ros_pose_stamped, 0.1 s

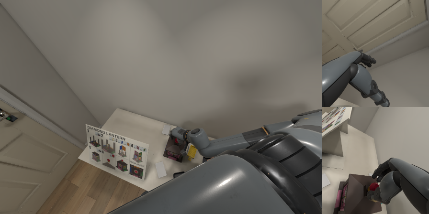R 338 -228 995, 0 -2 -100, 96 28 -1, 36, tips 17 20 123, 26 73 125, 6 73 124, -13 40 66. L 370 432 1447, 84 -54 5, -53 -81 25, 96, tips 17 13 122, 29 -106 123, 6 -107 125, -18 -107 121. Base. Head -23 51. Camera 120 -30 1666, 58 -25 -78, -40 -92 0
right_pose: {position: {x: 0.3382, y: -0.2278, z: 0.9949}, orientation: {x: 0.598, y: 0.801, z: -0.010, w: 0.006}}
right_gripper: {position: 0.0363}
right_thumb: {thumb_x: 0.0174, thumb_y: 0.0200, thumb_z: 0.1233}
right_index: {index_x: 0.0259, index_y: 0.0729, index_z: 0.1247}
right_middle: {middle_x: 0.0056, middle_y: 0.0726, middle_z: 0.1245}
right_ring: {ring_x: -0.0131, ring_y: 0.0399, ring_z: 0.0664}
left_pose: {position: {x: 0.3696, y: 0.4320, z: 1.4469}, orientation: {x: 0.682, y: -0.106, z: 0.663, w: 0.289}}
left_gripper: {position: 0.0960}
left_thumb: {thumb_x: 0.0169, thumb_y: 0.0126, thumb_z: 0.1220}
left_index: {index_x: 0.0291, index_y: -0.1060, index_z: 0.1235}
left_middle: {middle_x: 0.0056, middle_y: -0.1069, middle_z: 0.1246}
left_ring: {ring_x: -0.0180, ring_y: -0.1070, ring_z: 0.1210}
base: {forward: 0.0000, left: 0.0000, turn_left: 0.000}
head: {pan: -0.410, tilt: 0.889}

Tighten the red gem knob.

right_pose: {position: {x: 0.3375, y: -0.2282, z: 0.9950}, orientation: {x: 0.427, y: 0.904, z: -0.005, w: 0.002}}
right_gripper: {position: 0.0356}
right_thumb: {thumb_x: 0.0169, thumb_y: 0.0207, thumb_z: 0.1232}
right_index: {index_x: 0.0263, index_y: 0.0737, index_z: 0.1247}
right_ring: {ring_x: -0.0133, ring_y: 0.0400, ring_z: 0.0661}
left_pose: {position: {x: 0.3700, y: 0.4317, z: 1.4469}, orientation: {x: 0.682, y: -0.106, z: 0.663, w: 0.289}}
